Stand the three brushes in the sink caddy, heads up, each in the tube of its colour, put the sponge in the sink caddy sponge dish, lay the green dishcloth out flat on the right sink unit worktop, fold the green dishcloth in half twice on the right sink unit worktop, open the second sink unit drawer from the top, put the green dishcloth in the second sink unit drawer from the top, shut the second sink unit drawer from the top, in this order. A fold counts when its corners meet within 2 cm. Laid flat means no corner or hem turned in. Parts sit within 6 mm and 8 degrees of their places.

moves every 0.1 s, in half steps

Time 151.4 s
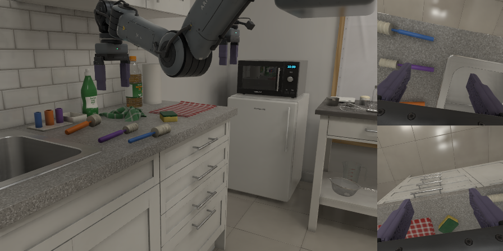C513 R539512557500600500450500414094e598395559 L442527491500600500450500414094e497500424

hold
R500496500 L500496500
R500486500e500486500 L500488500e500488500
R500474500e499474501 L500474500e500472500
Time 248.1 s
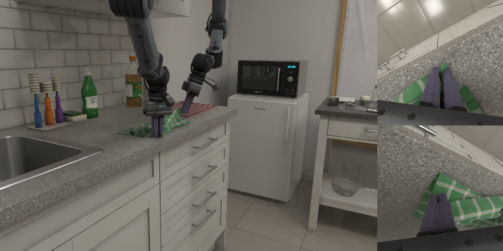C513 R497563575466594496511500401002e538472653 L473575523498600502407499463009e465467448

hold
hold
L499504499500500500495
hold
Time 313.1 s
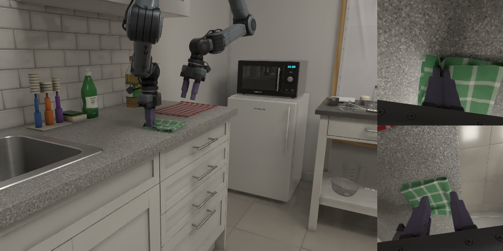C513 R500548573478597489586514450034e570469643 L463574558500600501550500586003e469481476

L504488496499500499500
L506484494
L510484493
L513486493
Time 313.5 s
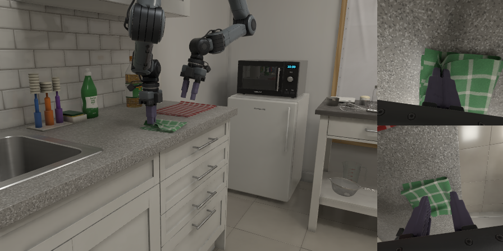C513 R500548573478597489586514451034e570469643 L464570556500600500550500586003e471481475

L514492492
L514496489
L510498490
L506500494
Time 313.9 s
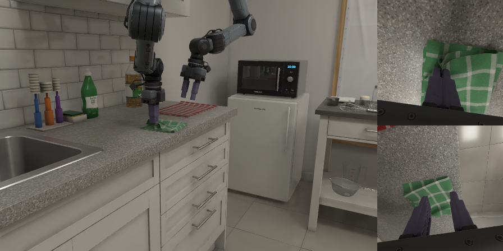C513 R500548573478597489586514450034e570469643 L467569554500600500550500586003e471480472

L504500499
hold
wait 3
L499502501
L496504504
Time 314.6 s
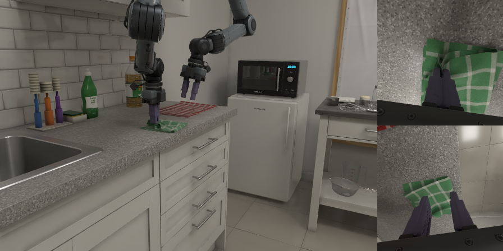C513 R500548573478597489586514450034e569469643 L467570554500600500550500586003e471480472

L494508508
L494512508e500504508
L496514504e498504507
L497514503e494502506
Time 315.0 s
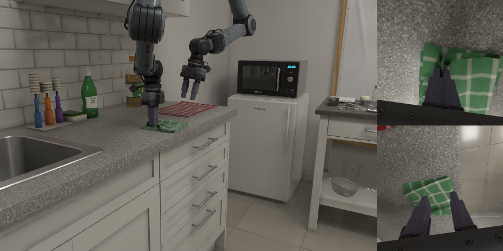C513 R500548573478597489586514450034e569470643 L466572555501600500550500586003e471481474

L496510501501500501500e496500504
L499506501501500501539
hold
L500504500
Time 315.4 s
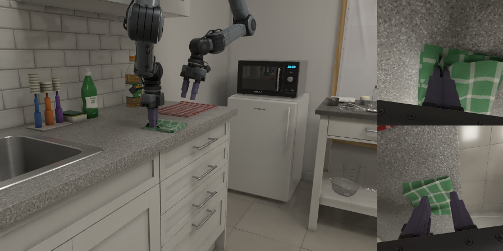C513 R500548573478597489586514450034e569469643 L465573556500600500550500586009e470481474

hold
hold
hold
hold
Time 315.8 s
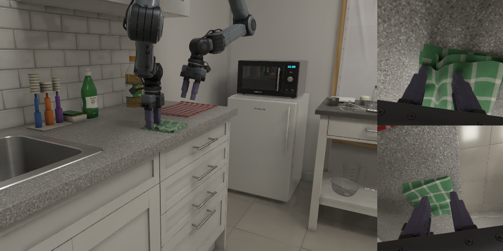C513 R500548573478597489586514450034e569469643 L466574556500600500550500586042e470481475

L500494500
L500488500
L500482500
L500478500
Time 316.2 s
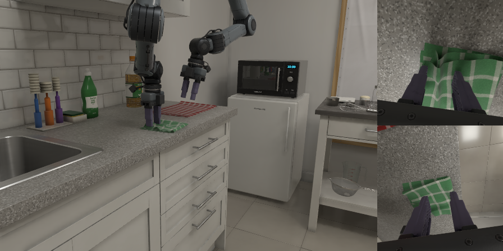C513 R500548573478597489586514450034e569469643 L466571556500600500550500586042e471481473

L500480500
L500486500
hold
hold
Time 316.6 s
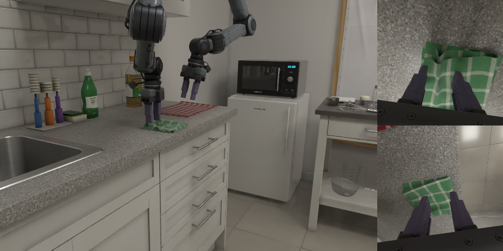C513 R500548573478597489586514450034e570469643 L466568556500600500550500586042e472480473

hold
R511494509 L505496514499500501460
R524488519 L511492531497500500460
R539482532 L519492557499500499460
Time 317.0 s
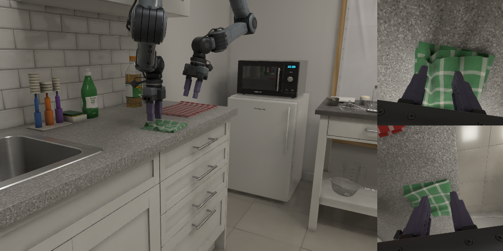C513 R505545577478597489586514450034e573465648 L468567562500600499550501586042e472482479

R548478538 L524498571
R543482533 L522510568
R529488525 L516522551500500500467
R513494510 L509526527
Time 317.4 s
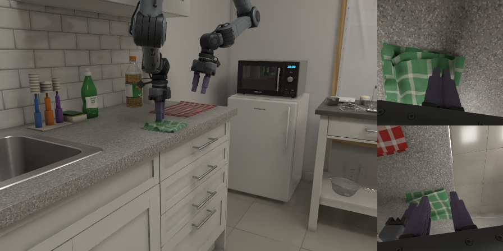C513 R512542583478597489586514451034e576459653 L471570574500600499550501586000e471484489

L508526511
L510518507
L514510509
L518502513
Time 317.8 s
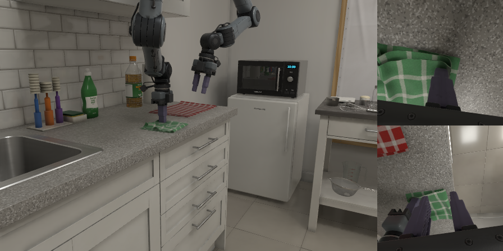C513 R512542583478597489586514451034e576459654 L474574576500600499551501586000e470484493

L517494512
L510482507
L506470500500500500538
L493466482
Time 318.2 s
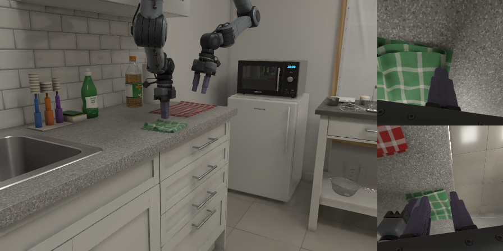C513 R512542583478597489586514451034e576459654 L476569577500600499550501586000e471484493

L482466462
L470472443
L466480433e515488432
Re493500504 L470488443e515490444
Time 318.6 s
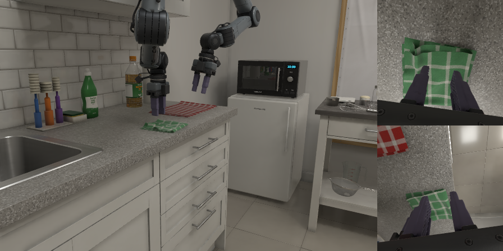C513 R512542582478597489586514450034e576459654 L470563564500600499550501586038e474483481

L482494462
L490498484
hold
hold
L499500499
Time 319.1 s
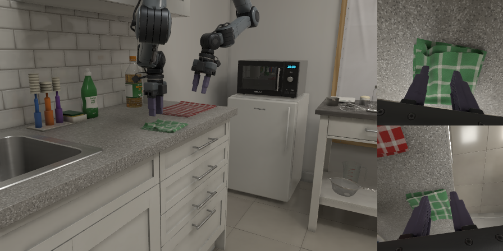C513 R512542583478597489586514450034e576459654 L468563561500600499551501586038e475482476

L496500499500500500462
L487502496
L478504491
L462510484501500501500
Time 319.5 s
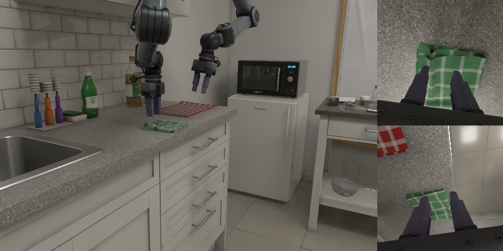C513 R512542583478597489586514451034e576459654 L465563560500600499550501586032e475482476

L451516481
L455522482
L469524488501500499500
L480522491
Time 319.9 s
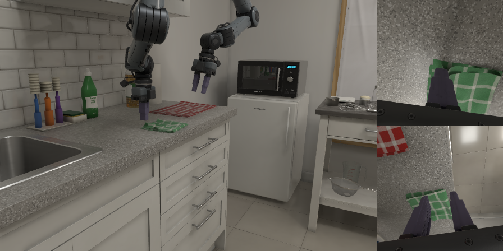C513 R512542583478597489586514451034e576459654 L456568556500600500550500586000e473481475

L489516497
L496514501
L500516503
L504516504
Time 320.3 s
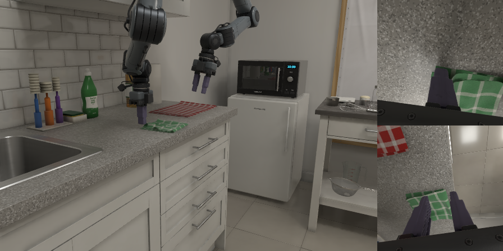C513 R512542583478597489586514451034e576459654 L455571556500600500550500586000e471481476

L506514509
L506510509
L504506507
L501504501
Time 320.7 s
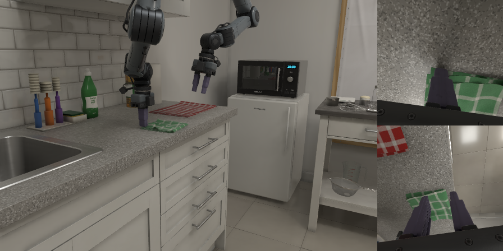C513 R512542583478597489586514451034e576459654 L456574557500600500550500586000e470482477

L499502499
L496502493
L495500489
L495500489
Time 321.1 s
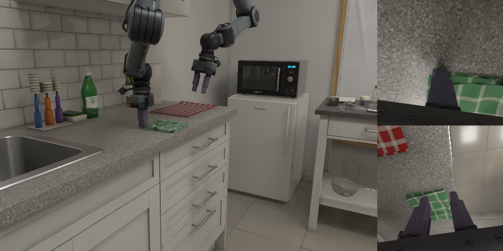C513 R512542583478597489586514451034e576459654 L455574556500600500550500586000e470481477

L495500489
L493500490
L493500490
L496498493
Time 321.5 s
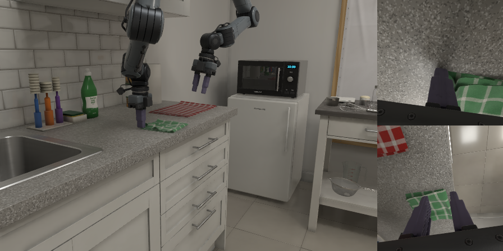C513 R512542583478597489586514451034e576459654 L453574553500600500550500586000e470481475

L499494496e510500496
L499484499
L501474501
L507472502
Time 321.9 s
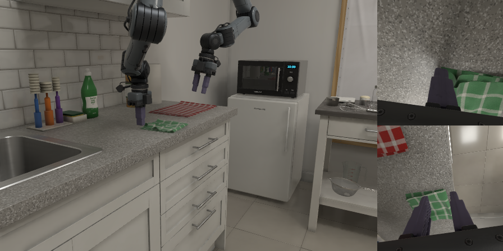C513 R512542583478597489586514451034e576459654 L453570553500600500550500586000e472481473

L515474504500500500538
L534474512
L548472518
L544480516
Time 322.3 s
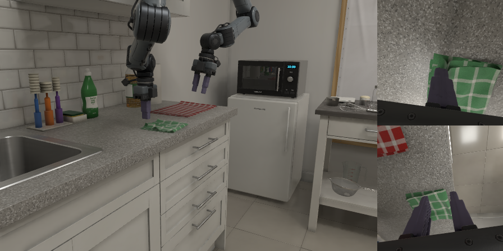C513 R512542583478597489586514451034e576459654 L460565556500600500551500586000e475481473

L531490515
L515496507
hold
hold
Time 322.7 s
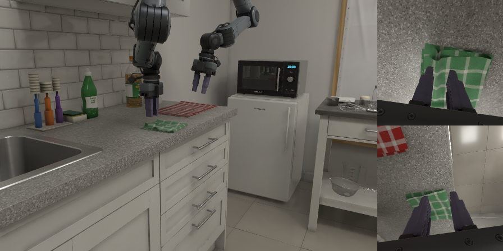C513 R512542583478597489586514451034e576459654 L464563557500600500550500586032e475481473

hold
hold
hold
L490506504500500500476
L477512508
